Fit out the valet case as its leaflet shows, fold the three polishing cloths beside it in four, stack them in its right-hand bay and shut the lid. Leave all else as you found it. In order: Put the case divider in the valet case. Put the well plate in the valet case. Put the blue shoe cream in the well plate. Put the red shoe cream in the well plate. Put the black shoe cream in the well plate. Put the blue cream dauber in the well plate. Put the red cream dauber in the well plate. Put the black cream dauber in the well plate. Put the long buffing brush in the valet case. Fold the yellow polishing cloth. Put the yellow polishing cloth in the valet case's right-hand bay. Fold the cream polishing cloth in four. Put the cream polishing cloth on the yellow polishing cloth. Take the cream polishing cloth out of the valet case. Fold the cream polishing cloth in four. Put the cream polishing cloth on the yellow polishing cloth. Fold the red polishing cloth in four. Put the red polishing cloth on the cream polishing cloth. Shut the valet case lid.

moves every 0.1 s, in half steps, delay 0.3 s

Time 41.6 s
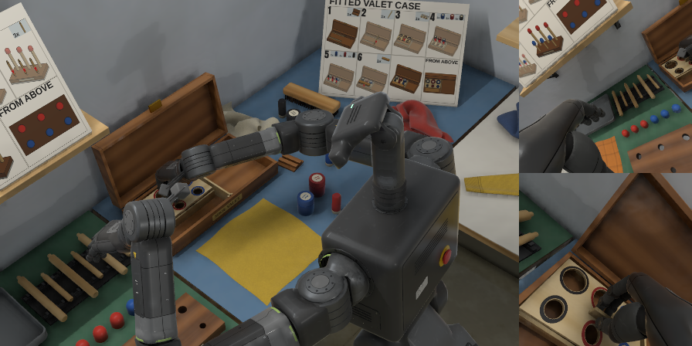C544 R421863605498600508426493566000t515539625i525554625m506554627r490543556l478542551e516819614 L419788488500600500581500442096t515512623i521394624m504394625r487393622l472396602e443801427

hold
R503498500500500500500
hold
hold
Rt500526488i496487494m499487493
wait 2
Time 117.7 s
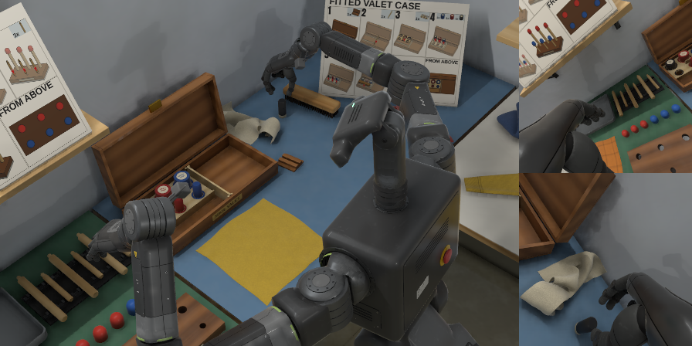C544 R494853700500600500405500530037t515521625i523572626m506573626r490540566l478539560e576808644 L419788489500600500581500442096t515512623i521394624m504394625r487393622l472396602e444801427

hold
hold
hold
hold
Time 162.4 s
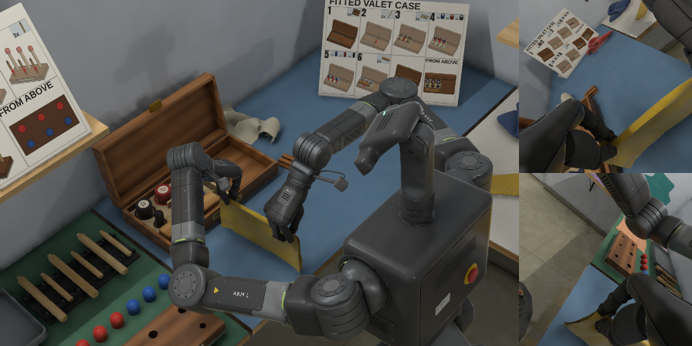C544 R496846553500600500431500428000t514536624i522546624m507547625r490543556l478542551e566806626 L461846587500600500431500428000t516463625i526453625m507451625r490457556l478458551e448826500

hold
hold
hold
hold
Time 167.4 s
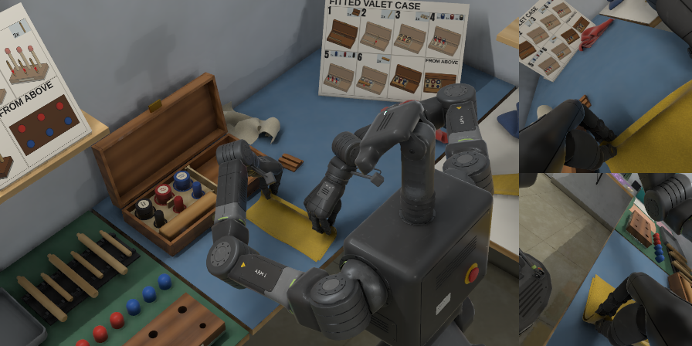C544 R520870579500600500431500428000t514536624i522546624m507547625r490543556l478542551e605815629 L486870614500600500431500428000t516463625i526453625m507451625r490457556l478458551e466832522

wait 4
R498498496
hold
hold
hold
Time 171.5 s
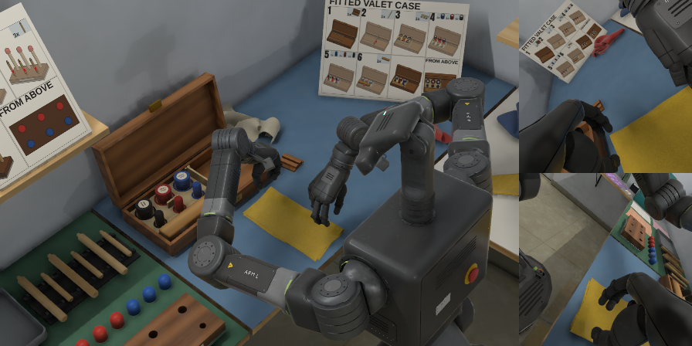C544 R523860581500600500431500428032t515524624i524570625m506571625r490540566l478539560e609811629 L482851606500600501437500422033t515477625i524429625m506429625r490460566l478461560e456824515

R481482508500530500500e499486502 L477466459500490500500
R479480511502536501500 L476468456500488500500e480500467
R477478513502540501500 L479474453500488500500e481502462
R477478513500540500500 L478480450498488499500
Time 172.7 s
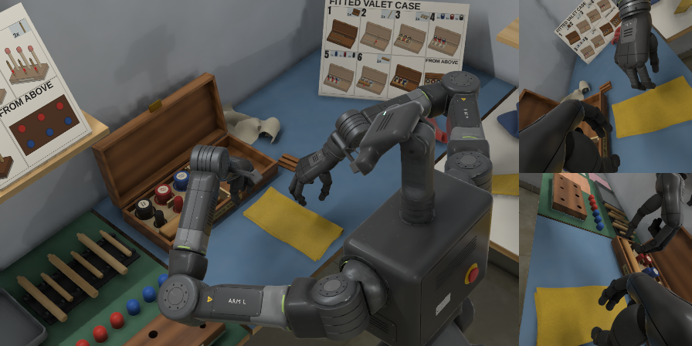C544 R511850589500600500401500487032t515524624i524570625m506571625r490540566l478539560e604807630 L468836578500600501460500408033t515477625i524429625m506429625r490460566l478461560e443823489

R483510499501542498500e453502501 L479488446500484500500
R483510499503540500500 L479486446500484500500
R483508499502540501500 L479486446499484502500
R484510498500542500500 L480486448499484502500
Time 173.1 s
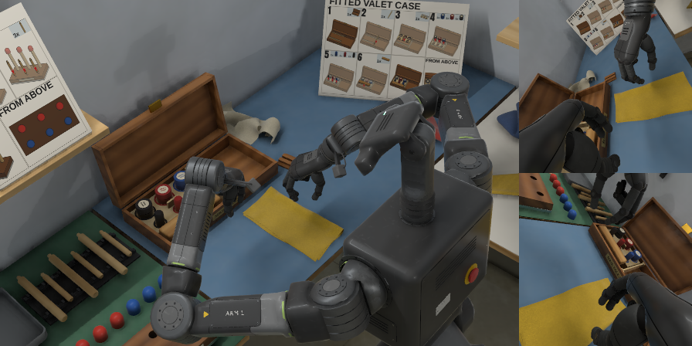C544 R507850590500600499401500516032t515524624i524570625m506571625r490540566l478539560e597808630 L464833567500600500472500404033t515477625i524430625m506429625r490460566l478461560e440822478

R484510500500542500500 L481488450498484499500
R484510500500538500500 L481488452498484499500
R487508500500532500500 L483490456500486500500
R490504500501526498500 L488490467500490500500
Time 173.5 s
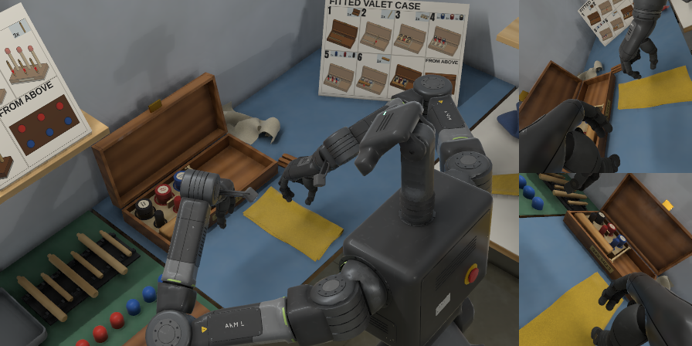C544 R503853590500600500410500544032t515524624i524570625m506571625r490540566l478539560e587809630 L459831556499600500483500401033t515477625i524430625m506429625r490460566l478461560e439821467

R493502499503520500500 L493492477500492500500
L497494488
hold
L503498500
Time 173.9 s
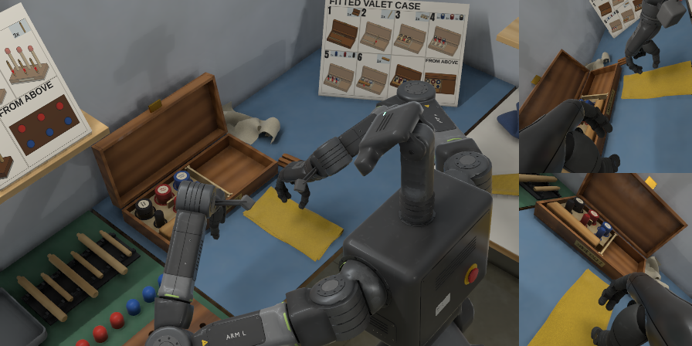C544 R500855590500600499424500565032t515524624i524570625m506571625r490540566l478539560e578812628 L455829547500600500493500400033t515477625i524430625m506429625r490460566l478461560e439819457

hold
hold
hold
R503498500
R504498501
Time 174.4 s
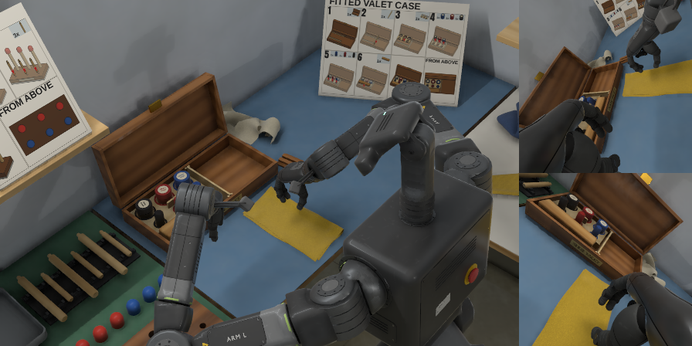C544 R499855590500600500427500568032t515524624i524570625m506571625r490540566l478539560e576812628 L455829545500600500495500400033t515477625i524430625m506429625r490460566l478461560e440819455

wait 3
R502504501t500494500i500506500m500505500
R500508500t500488500i500511500m500511500
R500514500t500487500i500513500m500512500e502502501
R500518500
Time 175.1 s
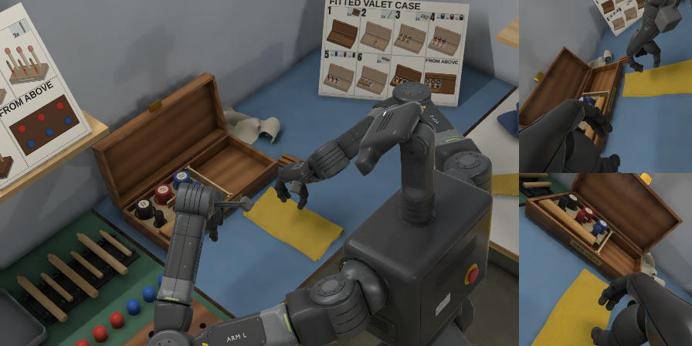C544 R500855591500600500427500568032t515524624i524570625m506571625r490540566l478539560e576812628 L455829545500600500495500400033t515477625i524430625m506429625r490460566l478461560e440819455

R500522500m500504500
R500526500500498503500
R500526500
R500526500502498501500
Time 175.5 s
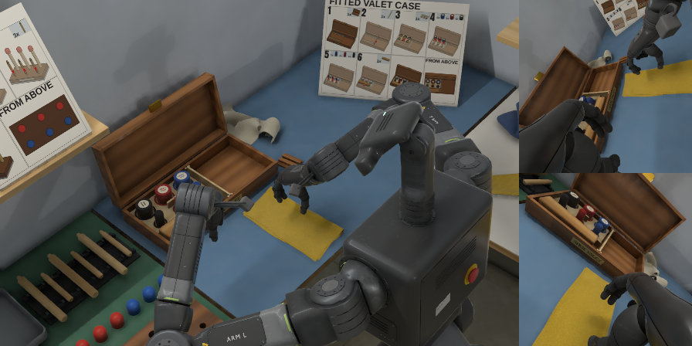C544 R499858591500600500427500568057t515511625i524584625m506583625r490540566l478539560e576813628 L455829545500600500495500400033t515477625i524430625m506429625r490460566l478461560e440819455

R500524500
R500524500
R500524500
R501522498
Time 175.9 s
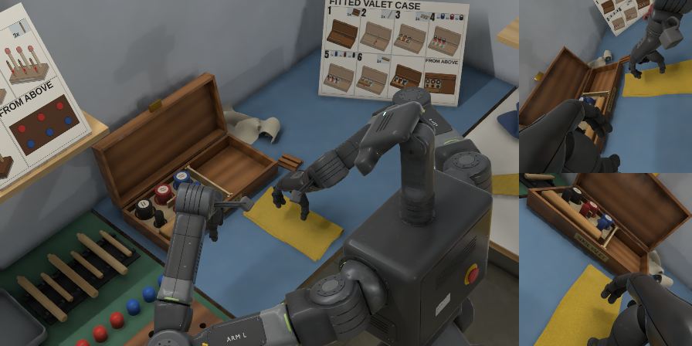C544 R499864591499600501426499567060t515510625i524585625m506584625r490540566l478539560e577816627 L455829545500600500495500400033t515477625i524430625m506429625r490460566l478461560e440819455

R501516498
R503510500
R502504501
R502500501
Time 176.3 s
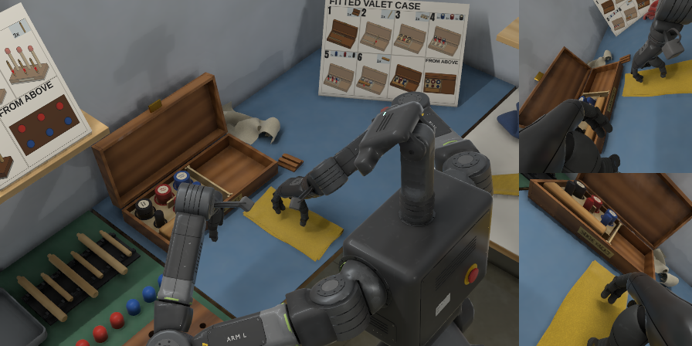C544 R499869591499600501426499567060t515510625i524585625m506584625r490540566l478539560e577819627 L455829545500600500495500400033t515477625i524430625m506429625r490460566l478461560e440819455

hold
hold
R501504498
R501510498
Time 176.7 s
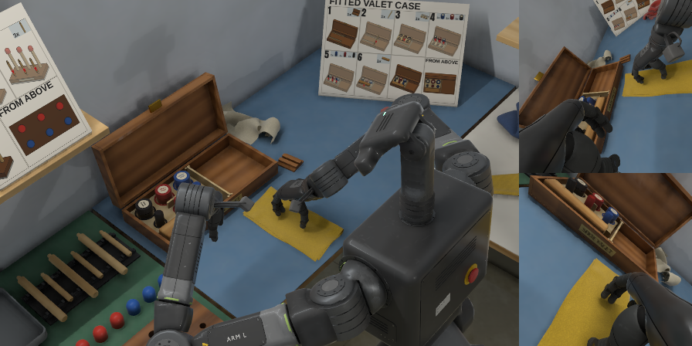C544 R499871591499600501426499567060t515510625i524585625m506584625r490540566l478539560e577820627 L455829545500600500495500400033t515477625i524430625m506429625r490460566l478461560e440819455

R503512500e500500500
R503510500
R502506501
hold
hold
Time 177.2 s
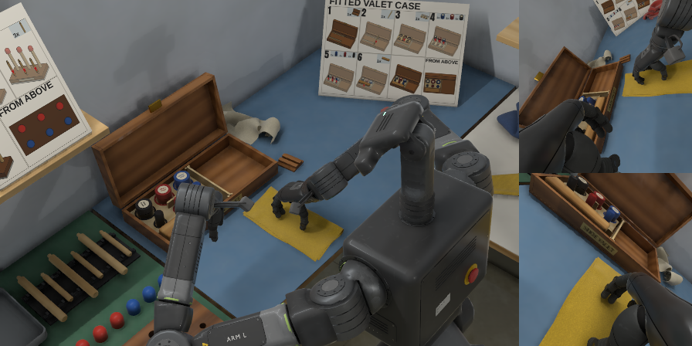C544 R499873591499600501426499567060t515510625i524585625m506584625r490540566l478539560e577821626 L455829545500600500495500400033t515477625i524430625m506429625r490460566l478461560e440819455

Rt500504500i500497500m500497500
Rt500506500i500494500m500495500
Rm500495500
Ri500495500m500495500
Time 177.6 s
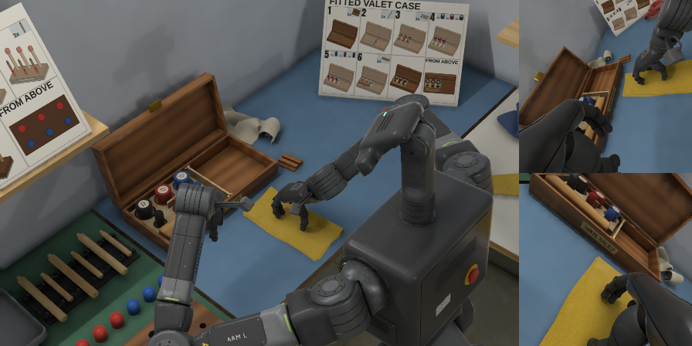C544 R498873591499600501426499567061t515509624i524584625m506584625r490540566l478539560e577820626 L455829545500600500495500400033t515477625i524430625m506429625r490460566l478461560e440819455

Rt500505500i500495500m500495500
Ri500495500m500495500
Rt500505500i500496500m500495500
Rt500505500i500496500m500495500
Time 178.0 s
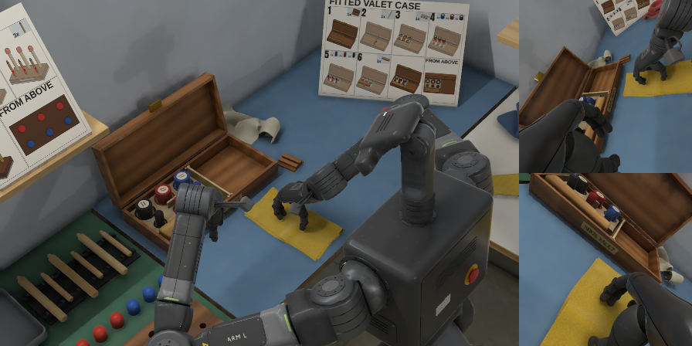C544 R498873591499600501426499567052t515511624i524578625m506579625r490540566l478539560e577820626 L455829545500600500495500400033t515477625i524430625m506429625r490460566l478461560e440819455

Rt500505500i500496500m500495500
Rt500505500i500496500m500495500
Rt500506500i500496500m500495500
Ri500496500m500495500
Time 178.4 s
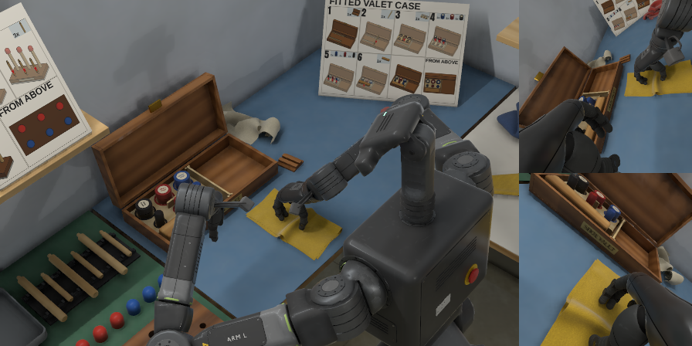C544 R498873591499600501426499567043t515514624i524572625m506572625r490540566l478539560e577820626 L455829545500600500495500400033t515477625i524430625m506429625r490460566l478461560e440819455

Rt501506500i500496500m500495500
Rt501506500i500496500m500495500
Rt501506500i500496500m500495500
Rt500506500i500496500m500495500
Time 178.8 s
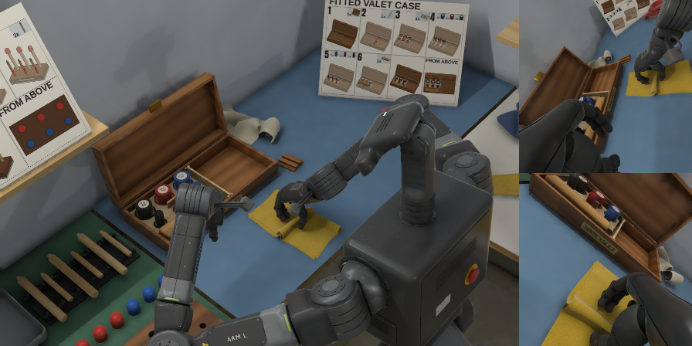C544 R498873591499600501426499567035t514517624i524567625m506566625r490540566l478539560e577820626 L455829545500600500495500400033t515477625i524430625m506429625r490460566l478461560e440819455

R503504500t500506500i500496500m500495500
Rt500507500i500496500m500495500
Rt500507500i500496501m500495500
Rt501507500i500496501m500495500
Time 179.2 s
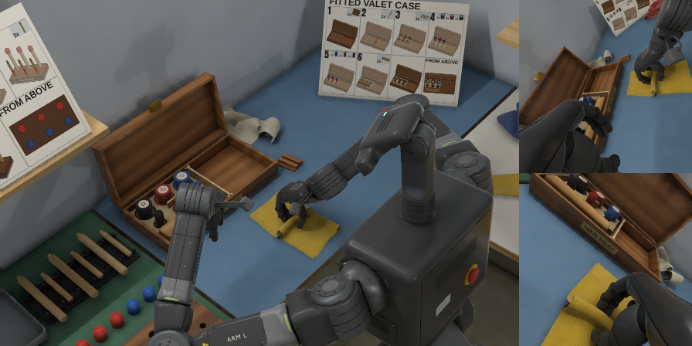C544 R498873591499600501426499567025t515522625i524562625m506560625r490540566l478539560e577820626 L455829545500600500495500400033t515477625i524430625m506429625r490460566l478461560e440819455

Rt501507500i500495500m500494500
Rt500507499i500493499m500494499
Rt500508499i500493499m500493499
Rt500502499i500494499m500494499
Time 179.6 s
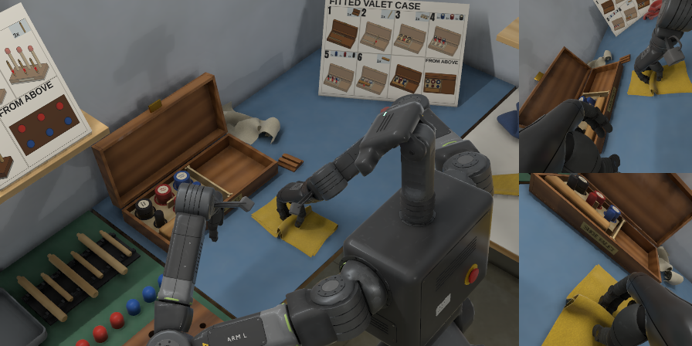C544 R498873591499600501426499567013t515528625i524557626m506555626r490540566l478539560e577820626 L455829545500600500495500400033t515477625i524430625m506429625r490460566l478461560e440819455

Ri499495499
Rt501508498i498497499m499497498
Rt502519495i497493497m499493496r500500497l501501498
Rt503529490i496489495m498489493
